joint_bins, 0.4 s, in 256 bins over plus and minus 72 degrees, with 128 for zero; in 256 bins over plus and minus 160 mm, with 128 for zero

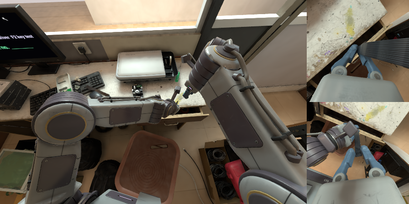R joints 143 -10 32 56 50 -78 106, 464 -68 988, 5 7 -100, 82 -58 0, 14. L joints 131 -2 46 96 25 -1 -22, 474 -43 835, 51 -36 -78, -57 -82 0, 0. Torso joints 303. Base. Camera 222 15 1326, 45 11 -89, 24 -97 0

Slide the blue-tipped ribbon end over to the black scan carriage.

128 128 128 128 128 128 128 0 128 128 128 128 128 128 128 2 128 126 134 120
